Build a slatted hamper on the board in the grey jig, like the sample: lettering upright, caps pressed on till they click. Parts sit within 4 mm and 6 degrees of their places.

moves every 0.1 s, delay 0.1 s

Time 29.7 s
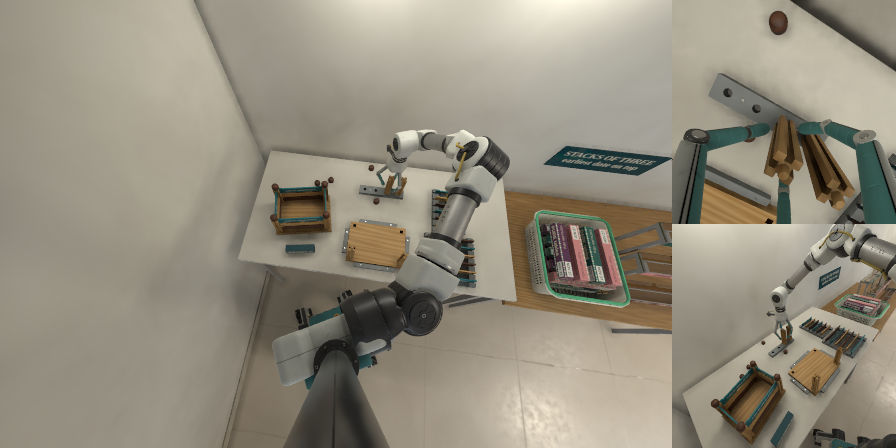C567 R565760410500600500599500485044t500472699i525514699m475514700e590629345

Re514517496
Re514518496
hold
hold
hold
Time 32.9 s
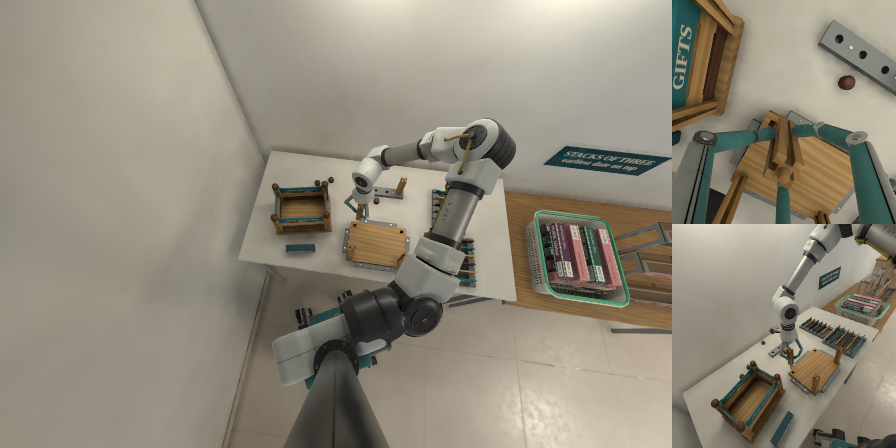C567 R527750369501600500599499485024t500483698i517509699m483508699e583612343

R492514490e496512507
hold
Rt500505499i485497496m514496496
hold
hold
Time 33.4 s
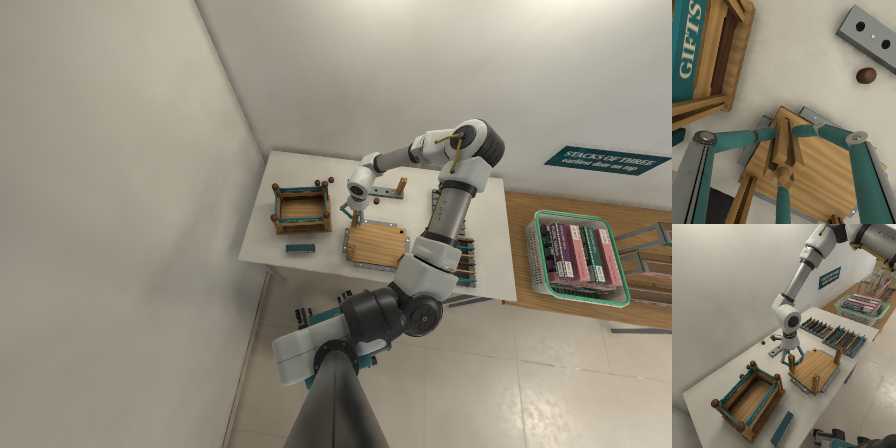C567 R524755365501600500599499485024t500483698i517509699m483508699e580615345

hold
R500499499
R502500499i486495495m515495495
R502502499499500500500
R502504499
R500505499
R500505499
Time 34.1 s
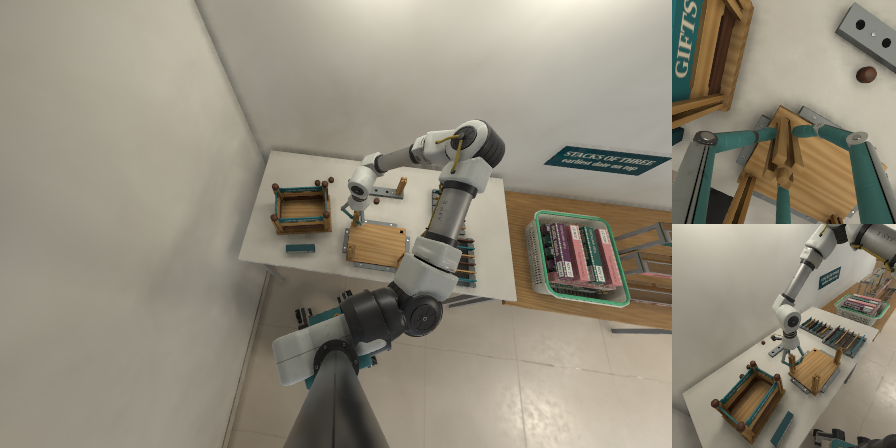C567 R524755365500600499599499485024t500483698i517509699m483508699e580616346

R499505498
R499505498
R499506498
R499506499
R500506499
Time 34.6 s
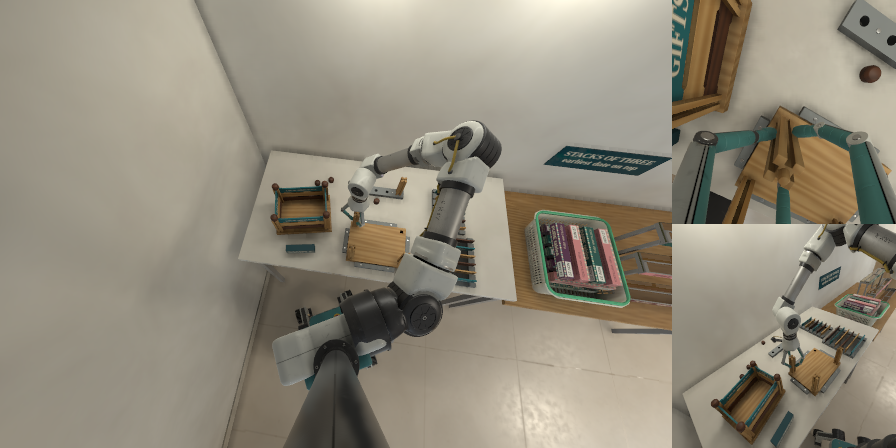C567 R524758365500600499599499485024t500483698i517509699m483508699e579618347

R500506498t500504499i485496496m516496495
R500504498
hold
R499500499
hold
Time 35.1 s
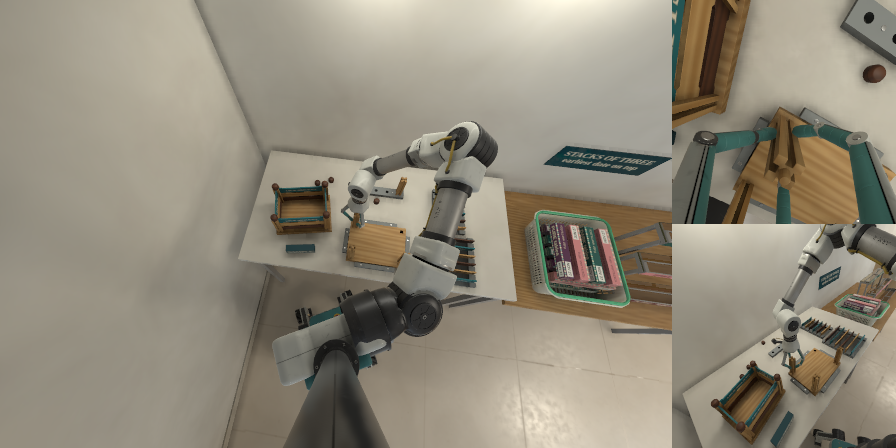C567 R525761365500600499599499485024t500483698i517509699m483509699e578619348

hold
Rt500502500i492498498m508498498
R500499499t500499500i500500501m501500500
Ri501500500m499500500
R500497499t500498500i501501500m499501500
R499492498t500498500i501501499m499501500
R499483498t500497500i502502500m498502500
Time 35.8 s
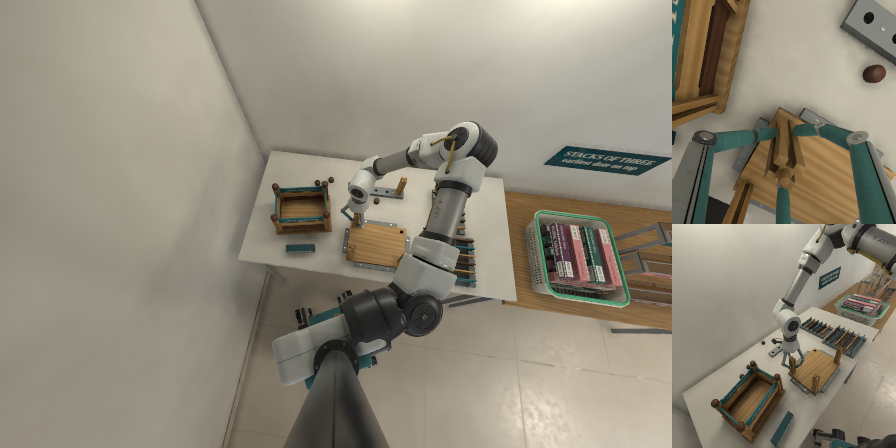C567 R525761365501600499599499485028t500482698i519510699m481509699e578619348

R499468498t500493501i505503500m495504500
R500452498t500493501i504503500
R501437500t500495501i503502500
R504428502t500497500
R514431510
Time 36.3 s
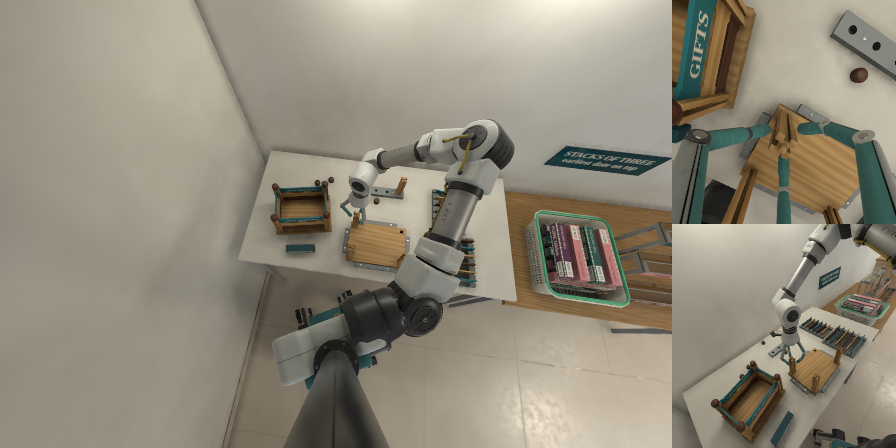C567 R525747365500600499599500485041t500473699i524513699m476514700e584612342

R527440520t500499500
R542455532
R552468541500501500500
R559476545
R561479547
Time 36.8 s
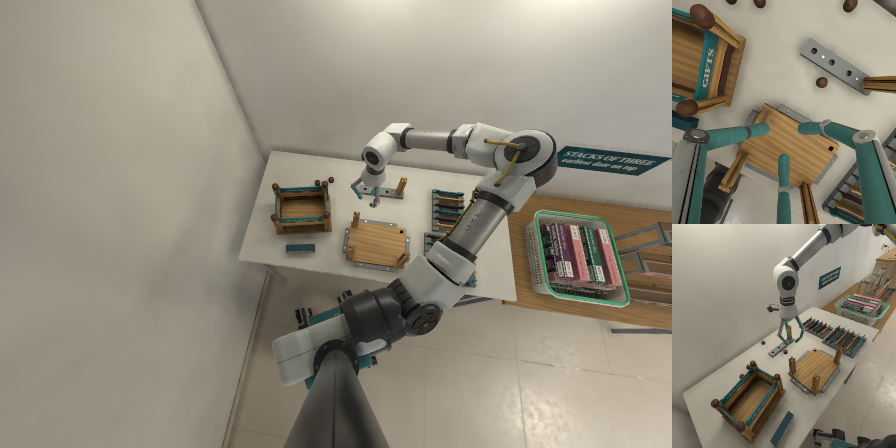C567 R537724375500600499599500485043t500472699i524513699m476514700e600607329

R561480547
R561480547
R558481545
R555484542501500499500
R547497535
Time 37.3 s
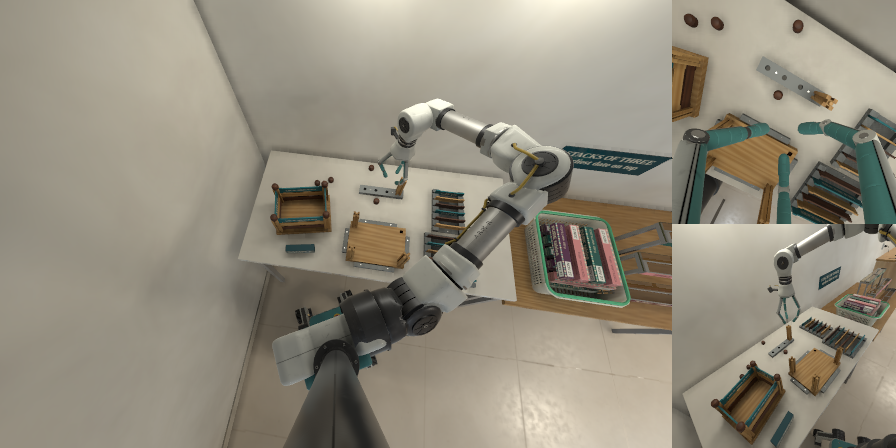C567 R562716395500600499599500484043t500472699i524513699m476514700e608613324

R537514528
R526539520
R517559514
R510572507e496535520
R505576503
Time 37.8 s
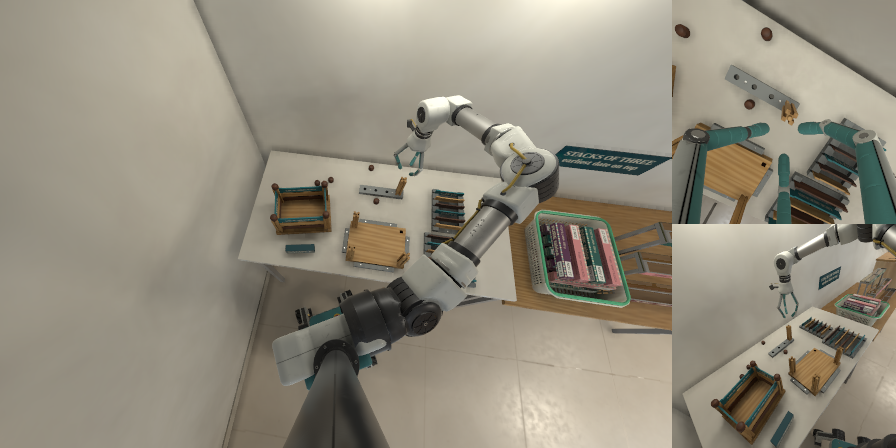C567 R577724407500600499599500484043t500472699i524513699m476514700e607620329

R502573499
R501566498
R500553498
R499538498e489517513
R499521498e492509508
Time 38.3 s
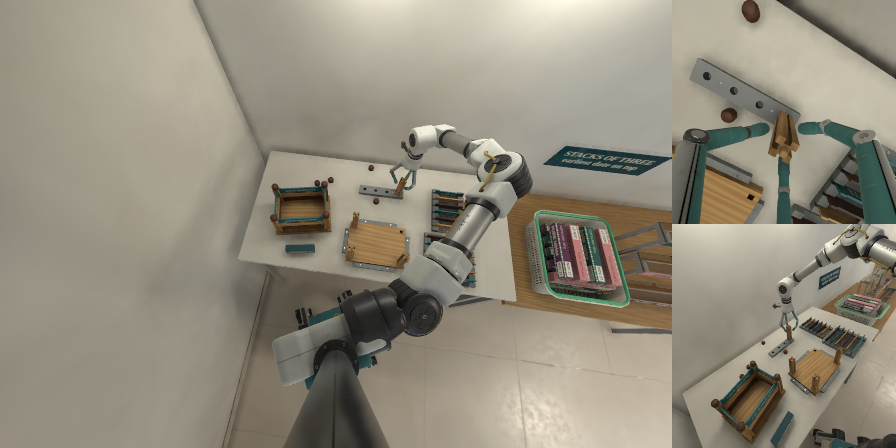C567 R579756408500600499599499484043t500472699i524513699m476514700e602634338

R499509498e495505505
Re499505502
hold
hold
R498500499t500502500i498499500m503499500
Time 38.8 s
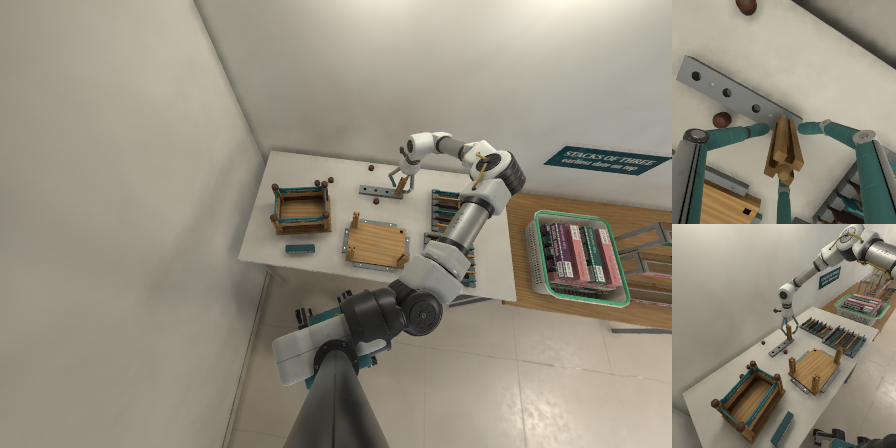C567 R579760408500600500599500484043t500472699i524513699m476514700e601634339

R497501499501500501500t500507500i493497500m507496500
Rt500511500i490495500m510494500
Rt500502500i499500500m501499499
Rt500502499i496497498m506497498
Rt500505498i490495496m511494496
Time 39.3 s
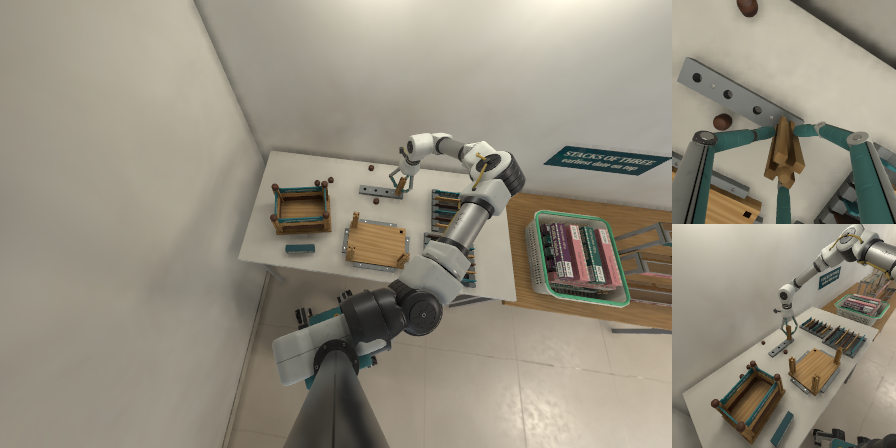C567 R578761409499600500599501484030t500479699i519511699m481510699e601635339

Rt500508498i487493496m514493496
Rt500506498
hold
R499497498
R499492498
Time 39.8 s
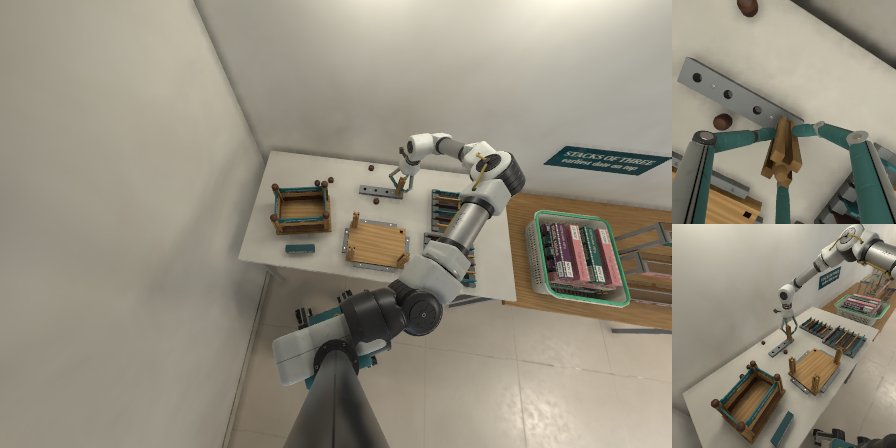C567 R578761408499600500599501484024t500483698i518508698m483508699e601635339

R499484498
R499474495t500504499m513495496
R499467490
R499469472
R499476453
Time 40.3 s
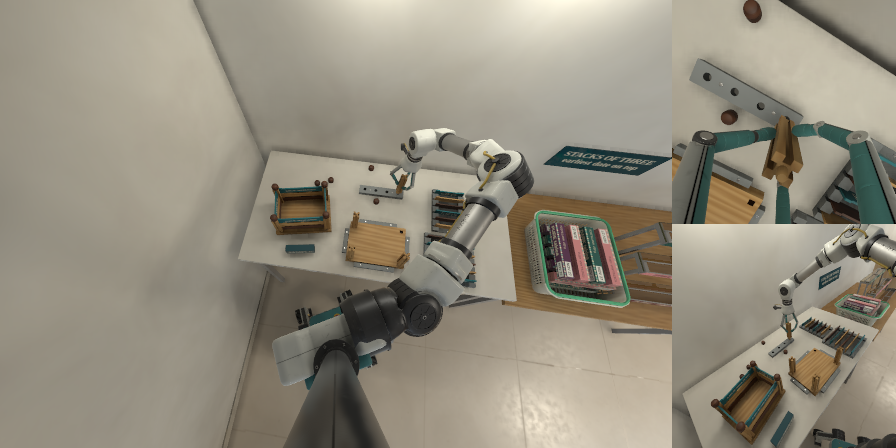C567 R578753407499600501599501484024t500483698i518508698m483508699e603631336

R498485435
R498492425i487496497
R497497420499499499500i487496496
R496499420e530494456
R496503423e522490462
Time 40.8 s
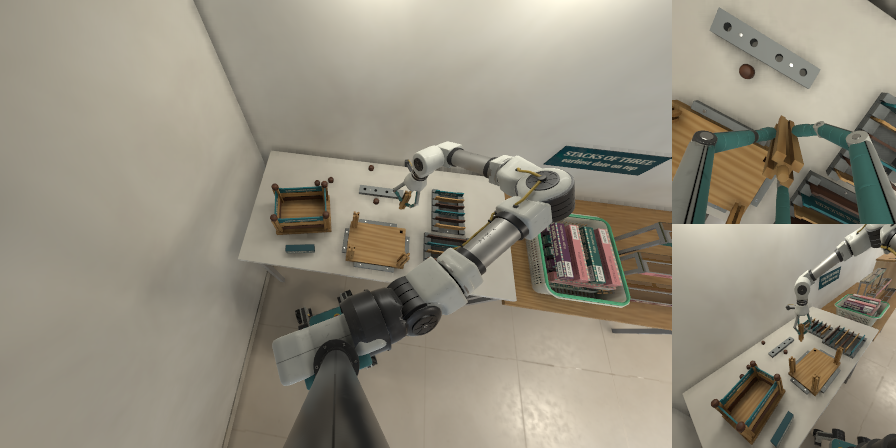C567 R578749377500600501599500485024t500483698i518508698m483508699e620624316

R496507430e513487471
R497513449i487497496m513496496
R498517469
R499515486
Ri487496496
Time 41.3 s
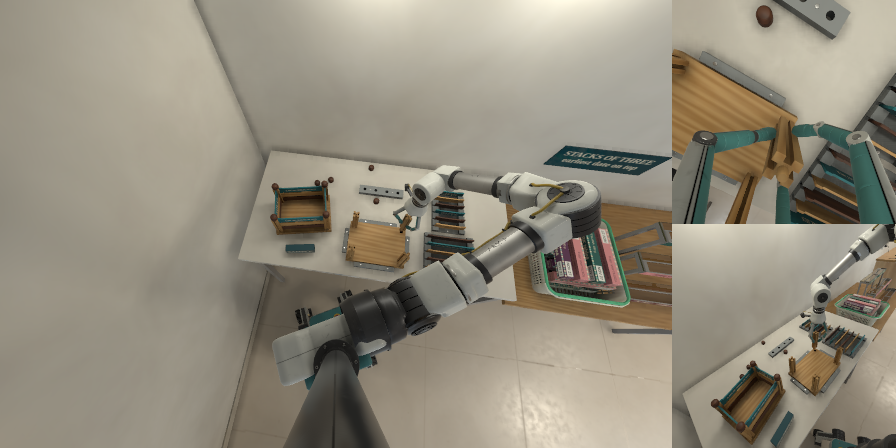C567 R577753358500600501599500485024t500483698i517508698m483508699e623620309

hold
hold
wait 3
R499499500
hold
Rm514496496
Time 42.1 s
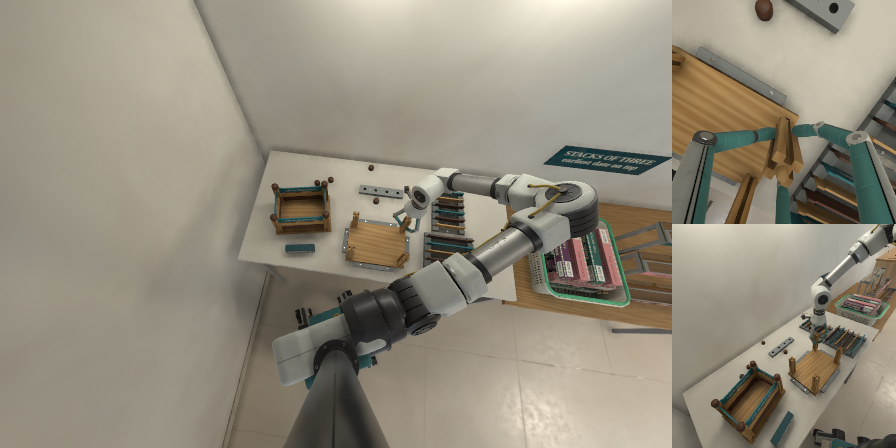C567 R577755357500600500599500485024t500483698i517508698m483508699e623622310

hold
Ri487497496
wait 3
R501499497500501501500
R502501497
R501503497
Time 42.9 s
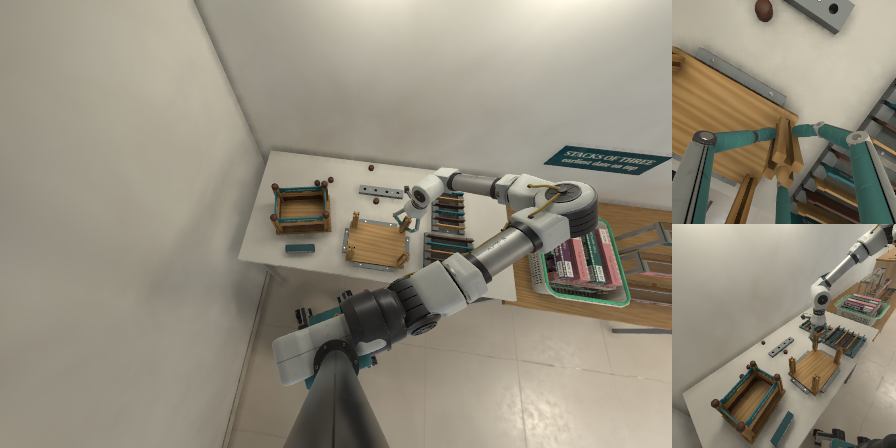C567 R577755357500600500599500485024t500483698i517508698m483508699e623622309

R500505498
R499505499t500503499m514497495
R499506499
R500506498
R499506498i486497496
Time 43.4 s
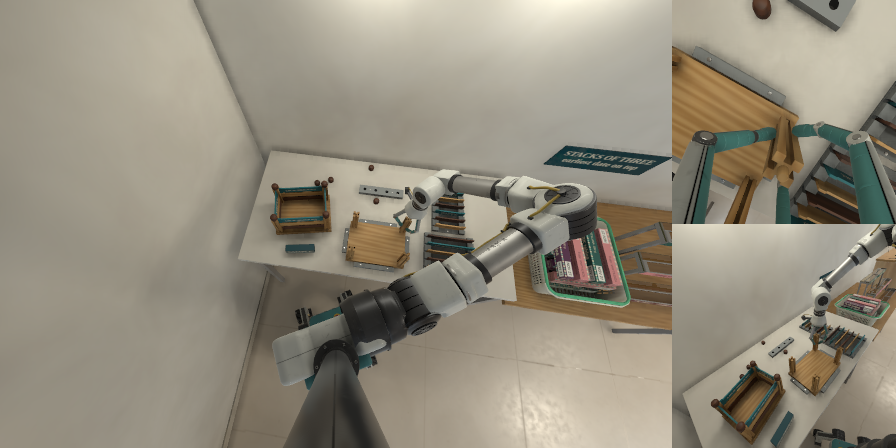C567 R578757357499600500599501484024t500483698i517509698m483508698e624624309

R499505499m514496496
R499505499
R499505499
R499505498
hold
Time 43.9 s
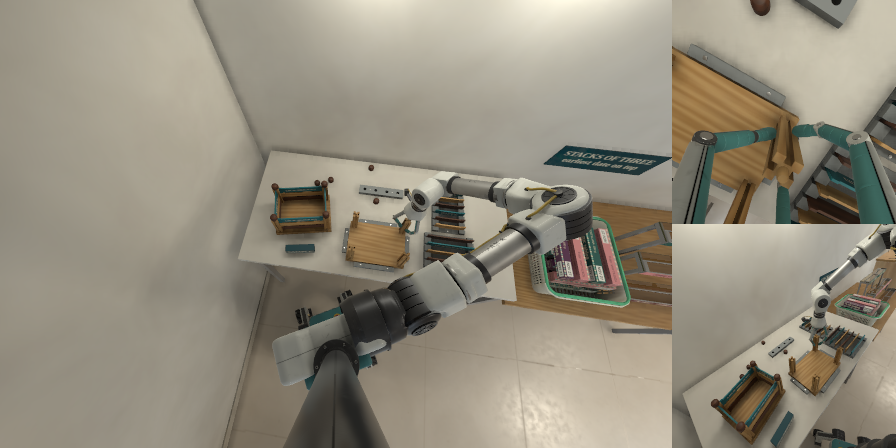C567 R578760357499600500599501484024t500483697i517509698m483508699e624626310

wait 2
R499499499t500501500i493498498m507498498
R499498499t500501500i500500501m500500501
Rt500499500i501500500m499500500
R499497499t500498500i501501500m499501500
R499492499t500497500i501501499m499501499
R499483499t500497500i502502500m498502500
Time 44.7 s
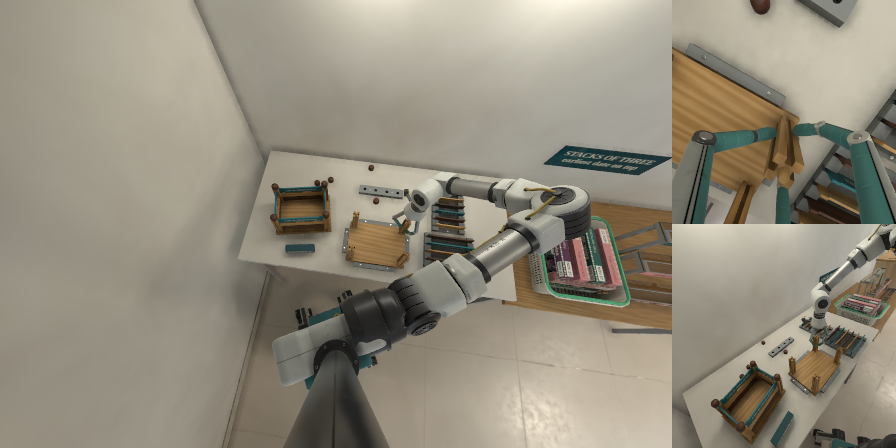C567 R578760357499600500599501484027t500482698i519509699m481509699e625627310

R499467499t500494501i504503500m495504500
R499455498t500494501
R499453498t500495501i503503500
R499460498t500497501i501502501
R499475498i501501501m499501501
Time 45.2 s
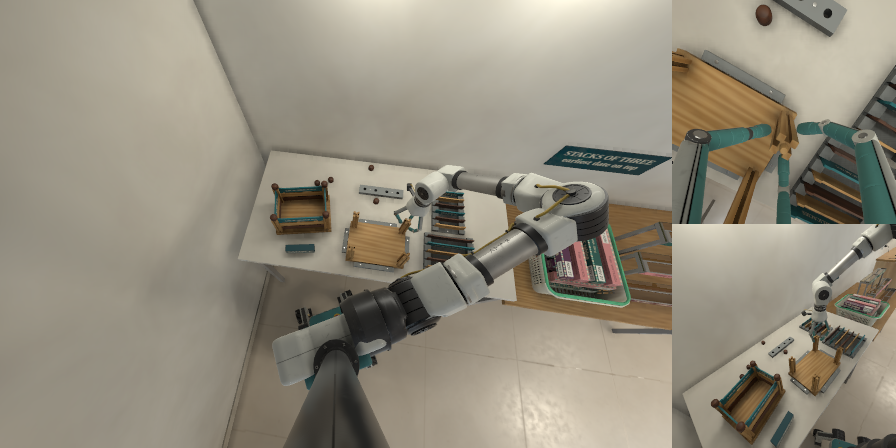C567 R578748357499600500599501484040t500474699i524513699m477513699e623616306

hold
hold
R499498499
hold
hold
R500489499500501500500t500505500i495497500m505497500
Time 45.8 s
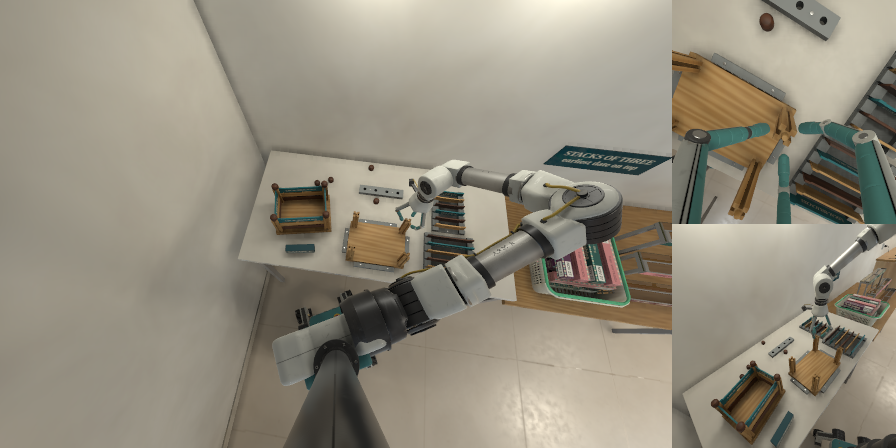C567 R578742357499600500599501484043t500472699i525514700m475514700e622612303

R504479500500503500500t500510500i491495500
R514474502500508500500t500505500i495497500m505497500
R526478504500515500500t500505500i495497500m505497500e501485481
R541493508500526500500t500503499i496498498m505497498e502493487
R553508512500538500500t500508498i490495497m509495497
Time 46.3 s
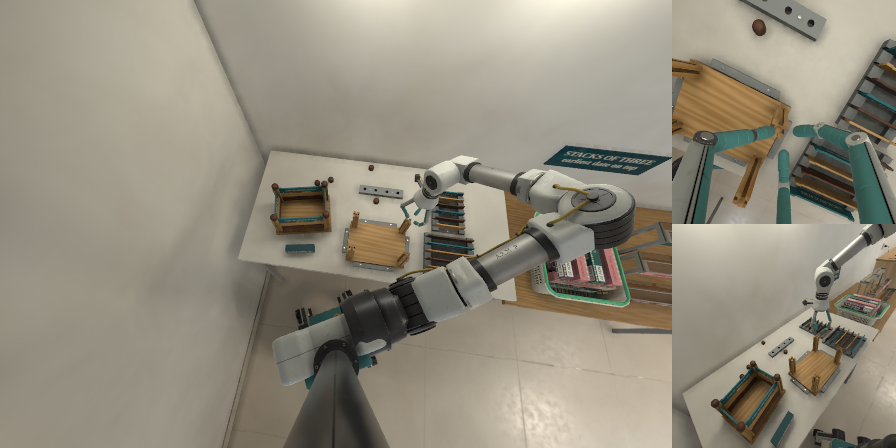C567 R582735358499600500597501477028t500480699i517510700m482510700e622608299

R559519513500546500500t500501500i498499500m502499500
R562524514500549499500t500503499i496497499m505497499
R563525513500550499500t500497502i505502502m497502502
R563525513500551499500t500497501m497502501
R563525513500551499500t500497501
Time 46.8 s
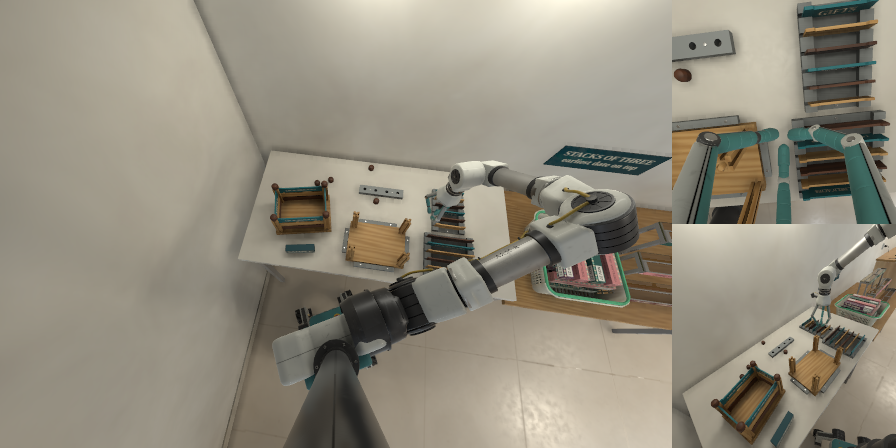C567 R606742364499600500565501424014t500485698i511506698m489506698e624610298

R562527513500550499500i501501500
R556535512500547499500
R548544510501542499500
R533549506501530499500
R519547502501518499500
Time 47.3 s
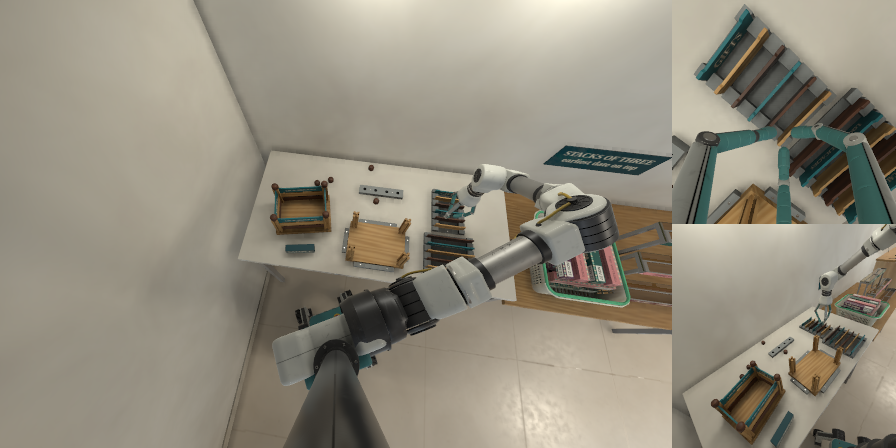C567 R630756369499600499501499400022t500482700i515508699m485509700e627622302

R507538500
R501528499
R499516499
R499507498500500499500
hold
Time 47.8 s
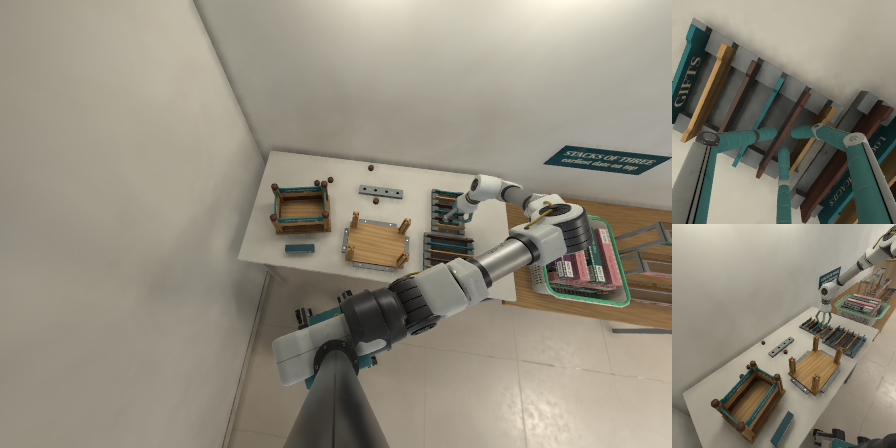C567 R635772370499600500485500401022t500482700i515508699m485509700e629636304

hold
hold
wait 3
R499497498
hold
hold
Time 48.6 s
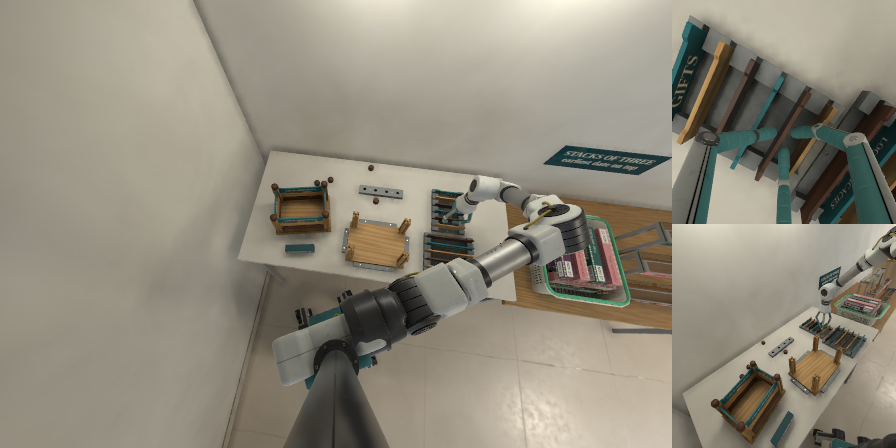C567 R635772370500600500485500401022t500482700i515508699m485509700e629637305

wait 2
R499500499t500505500i496498500m504498500
R499502500
Rt500505500i496498500m504498500
Rt500505500i496498500m504497500
Rt500505500i496498500m504497500
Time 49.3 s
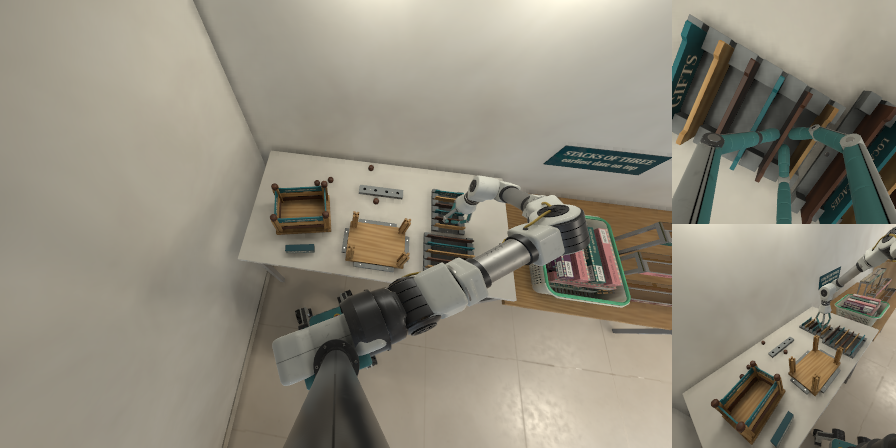C567 R635773370500600500485500401012t500488700i511506699m489506699e630638305

Rt500501500i496497500m505497500
Ri501500500m505497500
Rt500500499m505496499
Rt500503499i498498499m502498499
Rt500509497i490494496m509494495
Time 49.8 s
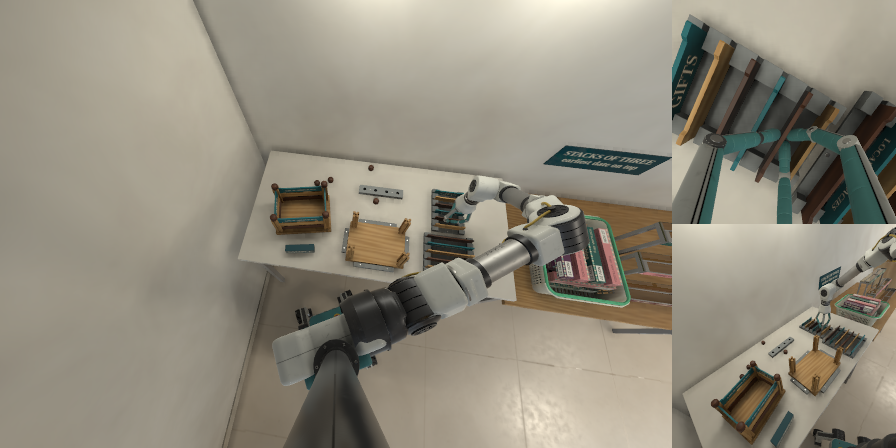C567 R635773371500600500485500401008t500488700i509506700m494505700e630638305

R500492499t500515495i482490493m516490492
R499484498t500519493i481488491m520487490
R497477497t500518493i483488492m518487491
R492473494501498500500m518486491
R480468488500494500500m517486491
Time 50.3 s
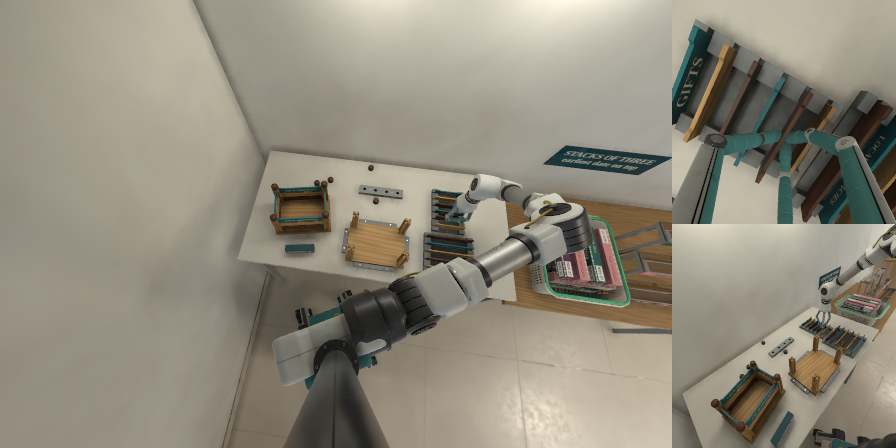C567 R635769370500600500485500401001t500491699i505504698m496504699e629634304

R467462481500487500500
R453457474500474500500
R445454469500462500500
R441453467501453500500
R440454466500450500500e490460476
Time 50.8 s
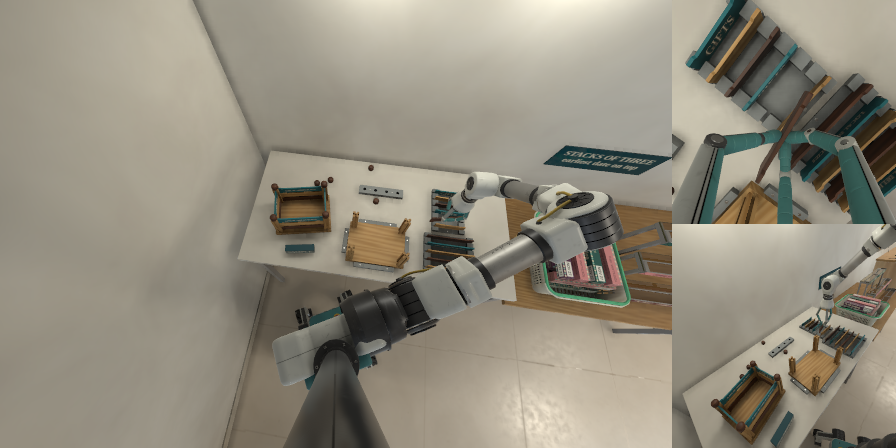C567 R621754363500600501510501401001t500491699i505504698m496504699e625615301

R441455466500448501500e491466474
R441455466500448501500i484487492m516485491e493471472
R441455466500448501500
R441456466500449501500
R444461469500454501500i482488491m519488490
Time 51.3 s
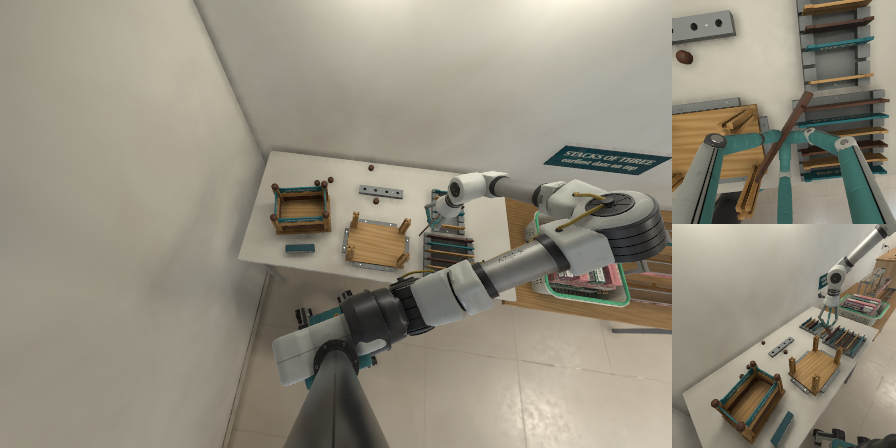C567 R594734349499600502580502440001t500490699i504504698m496504699e619597287

R449471472499461501500
R460495478499471501500
R471518484499481501500
R484532491499489501500
R492532496
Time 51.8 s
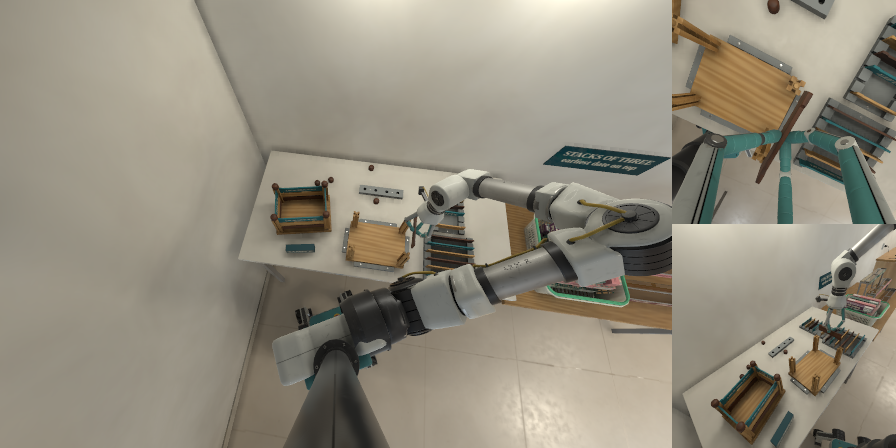C567 R577730339498600501598502483001t500491699i504504698m496504699e620598289

R497521498
R498510498
hold
hold
hold
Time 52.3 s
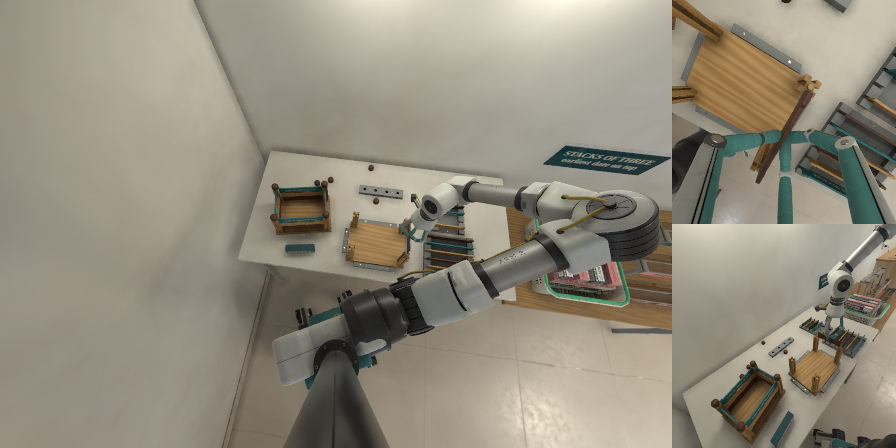C567 R576737338497600500599503486001t500491699i504504698m496504699e621601292

Rm518487490
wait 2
R499500499
Re499499501
hold
R499499499501500499500
hold
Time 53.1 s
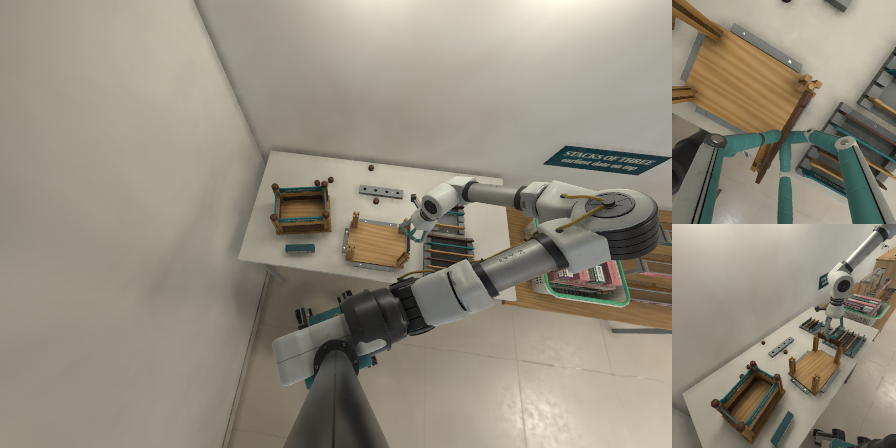C567 R576737338497600500599503485001t500491699i504504698m496504699e620601293

hold
hold
R499498499500501501500
R500498499500502501500
R500500499
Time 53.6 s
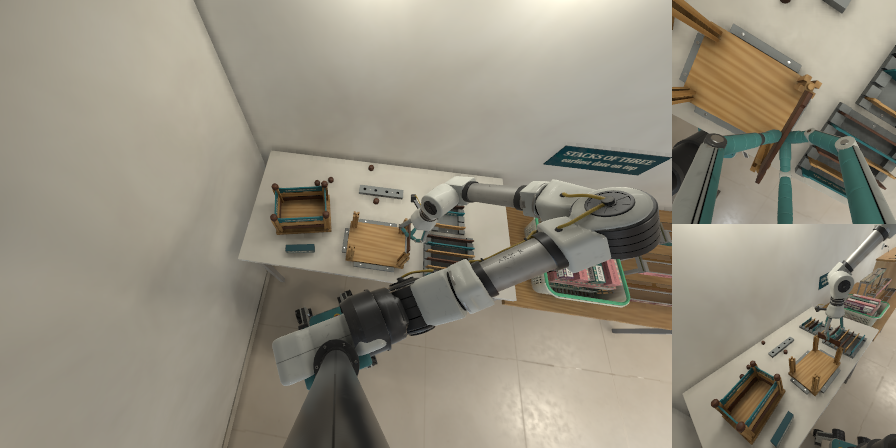C567 R576737338498600501599502485001t500491699i504504698m496504699e620600293

R500503498
R499507499
R499511499
R499516499
R499521499
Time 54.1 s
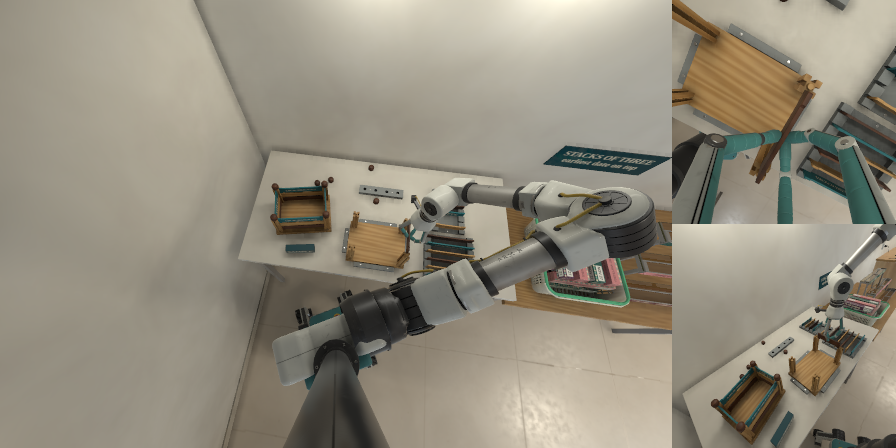C567 R576740339497600501599503484001t500491699i504504698m496504699e621601294

R499531499
R499539499
R499545499
R499547498m517486490
R499544499
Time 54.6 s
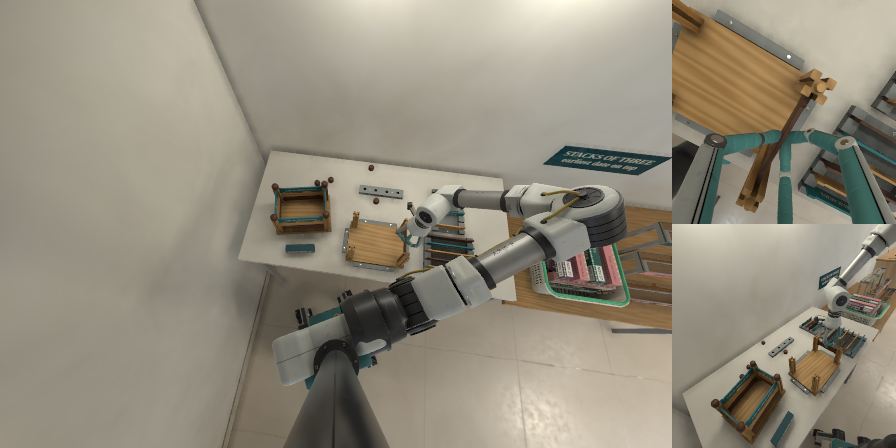C567 R576755339497600500599503484001t500491699i504504698m496504699e623612302

R499540498
R499530499
R499520499
R499510499
hold
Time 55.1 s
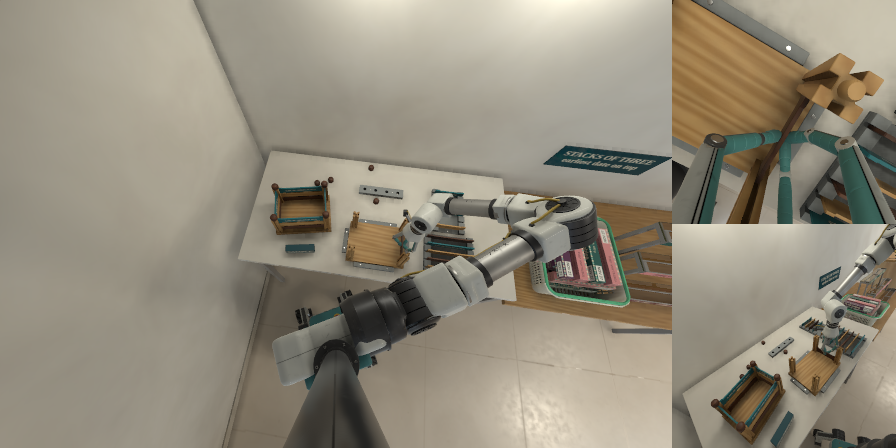C567 R576769339497600500599503484001t500491699i504504698m496504699e628629305

hold
hold
R499498498t500513496i486491494m513489494
Rt500504498i495497498m505496498
Rt500499500i501500500m499500500
R499497499t500499500i501501500m499501500
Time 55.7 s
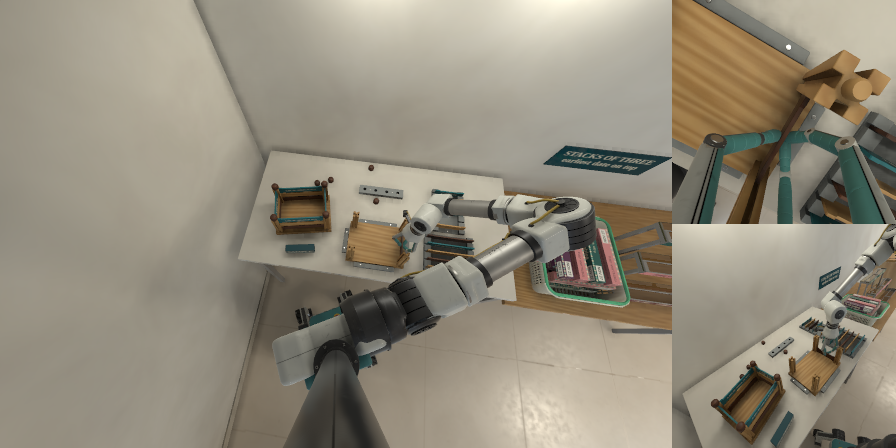C567 R576769339497600501599503484003t500489699i505504699m496504699e628630306

R499491499t500499500i501501500m499501500
R500483498t500498500i502501500m498501500
R505470496500502500500t500495500i506502500m493503500
R514460492500507500500t500494500i507503500m492503500
R531458487500520500500t500497500i506502500
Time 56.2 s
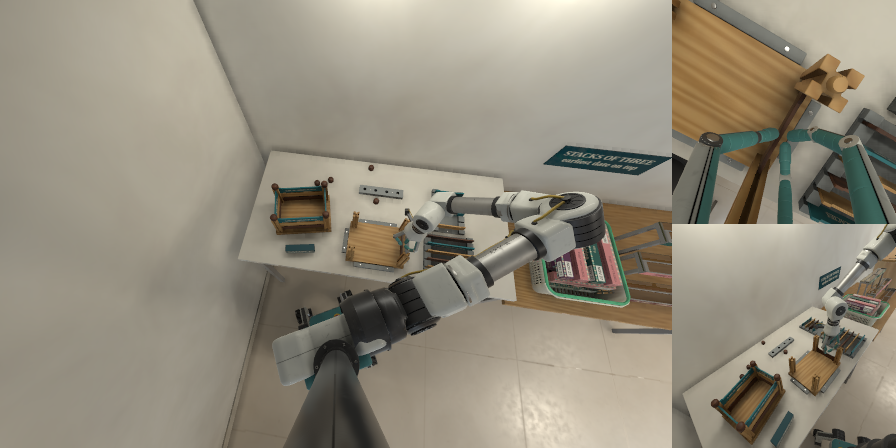C567 R577763338497600501598503483014t500484700i510507699m490507699e626624305

R546463482500533499500i503501501m497501500
R556471478500544499500
R560478477500550499500i501500500m499500500
R561483477499552499500
R561487477499553499500
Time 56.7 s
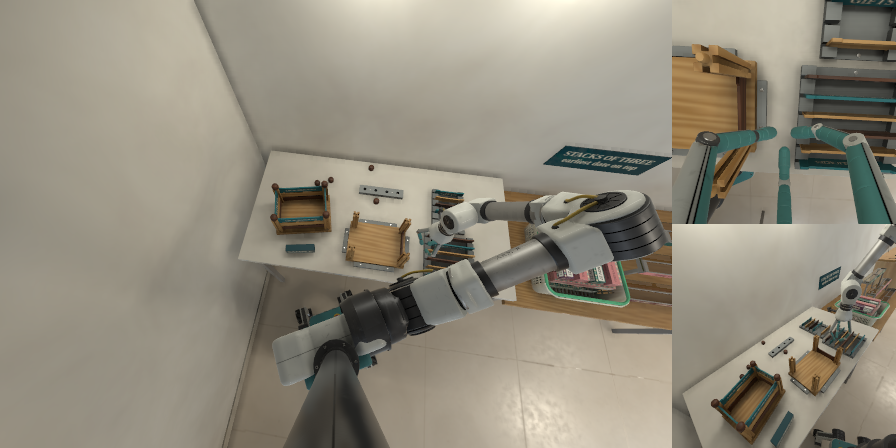C567 R598750331499600502576502435021t500483700i514508699m485509699e621601292

R561495477499553500500
R559506477499552500500
R553525480499551500500
R543541484499547499500
R529551489499535499500
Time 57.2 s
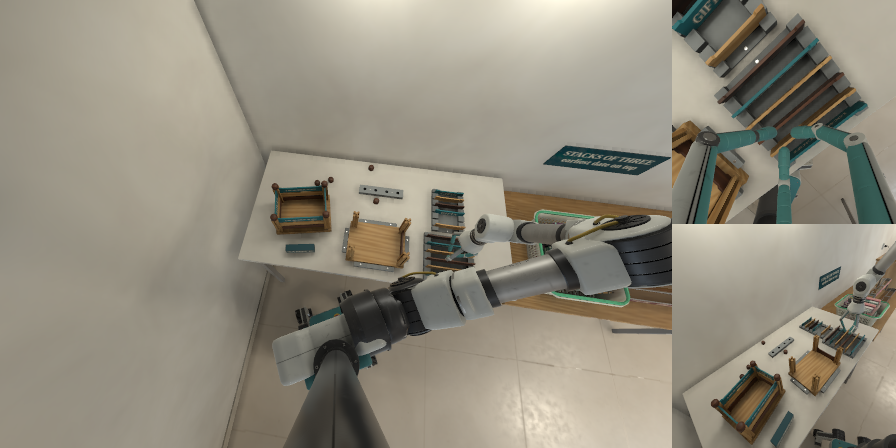C567 R622752323499600501511501401022t500483700i515508699m485509699e622598281

R516552494500521499500
R506543497500510499500
R501532498
R499518499
hold
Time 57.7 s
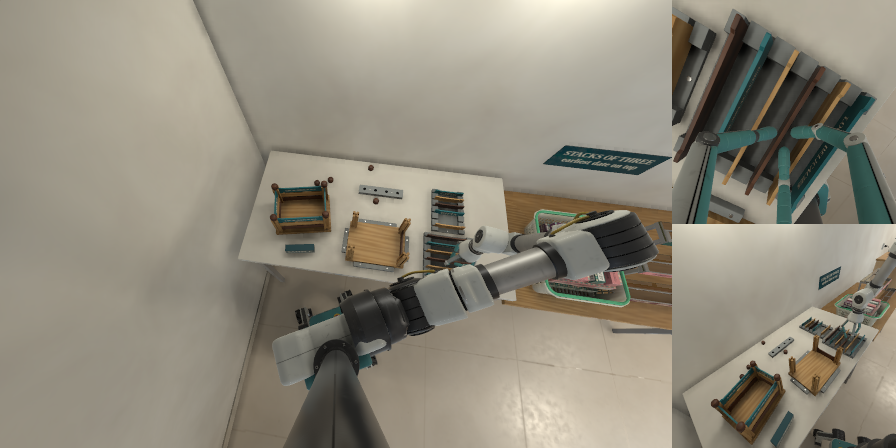C567 R628772320500600500485500401022t500483700i515508699m485509699e628613290

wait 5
R498498500
hold
hold
R499499500
hold
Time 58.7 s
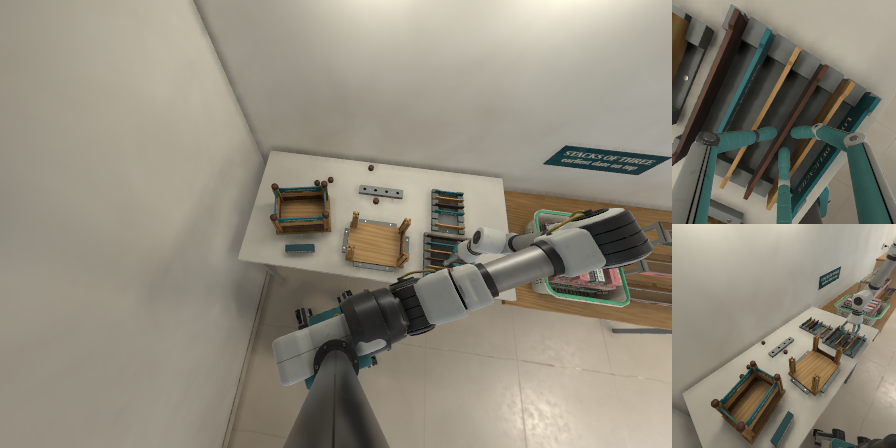C567 R628772320500600500485500401022t500483700i515508699m485509699e628614291

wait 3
Re506508491
Re509511484
Re511513479
Re512514477
Re512515477
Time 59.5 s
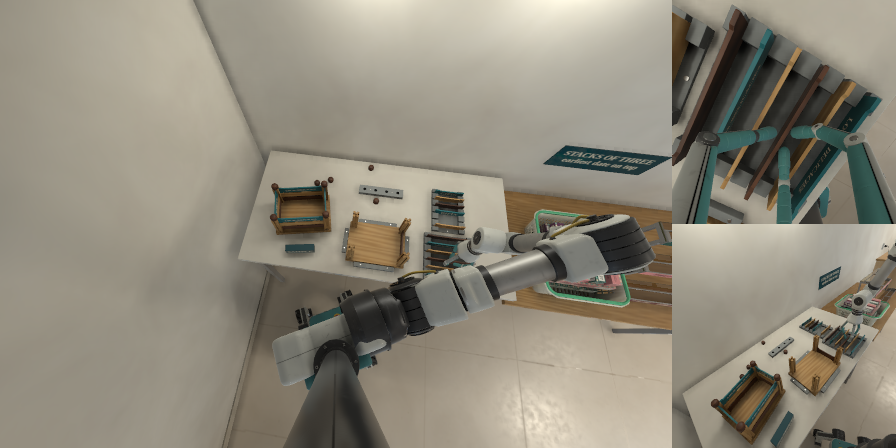C567 R628772321500600500485500401022t500483700i515508699m485509699e630616286

Re511516477
Re511517477
Re510518477
Re510518476
Re509520476
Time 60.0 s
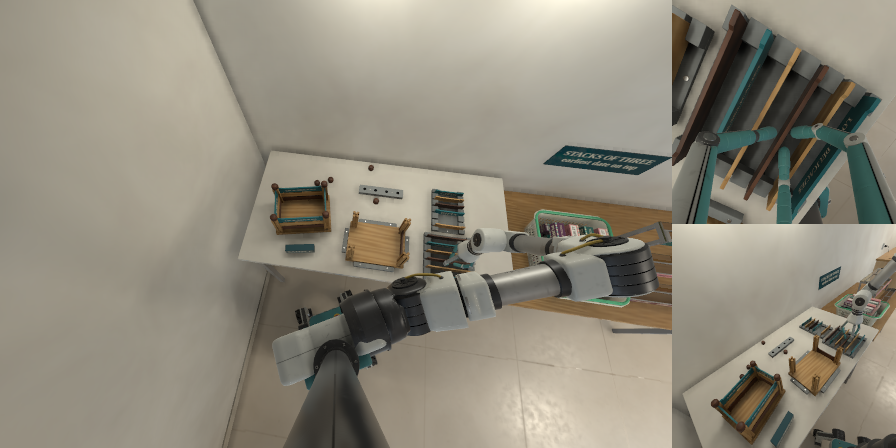C567 R628772321500600500485500401022t500483700i515508699m485509699e633620278

Re509521475
Re508521476
Re507522477
Re506523478
Re506524476
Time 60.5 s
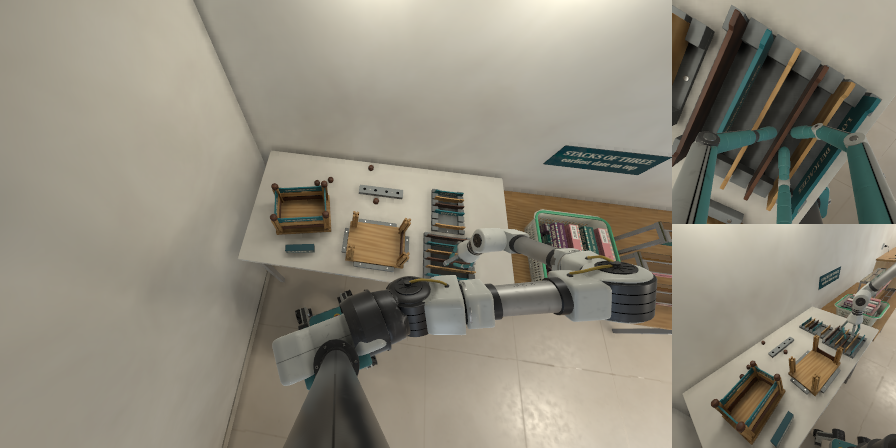C567 R628772321500600500485500401022t500483700i515508699m485509699e637627268

Re505526477
Re504527477
Re503529477
Re503530474
Re502531475
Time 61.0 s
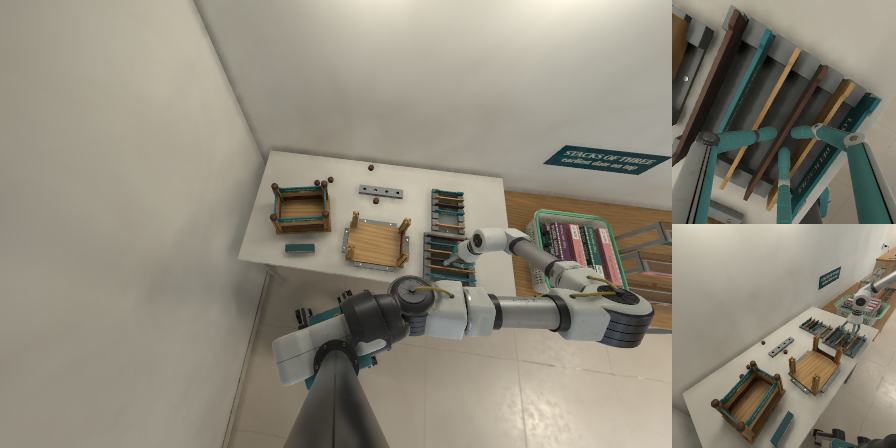C567 R628772321500600500485500401022t500483700i515508699m485509699e638636257

Re500535477
Re499534479
Re498532481
hold
hold
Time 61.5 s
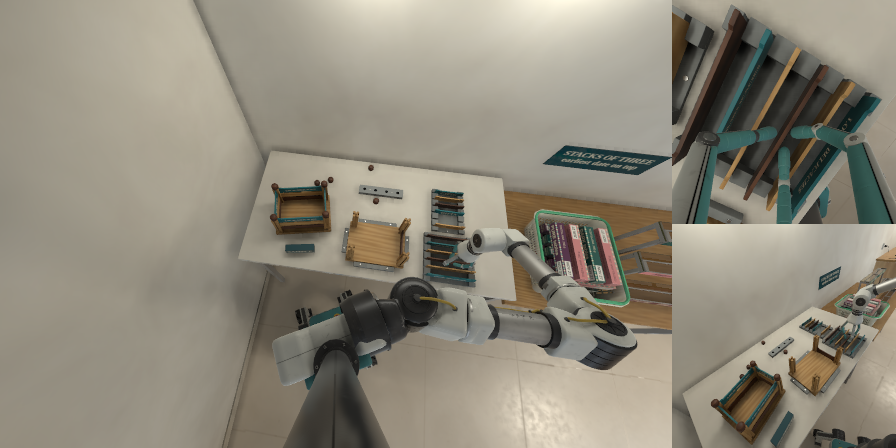C567 R628772321500600500485500401022t500483700i515508699m485509699e638650246

hold
hold
R498500501t500502500i499500500m501499500
R498502501t500505500i496498500m504498500
R498502501500499500500t500505500
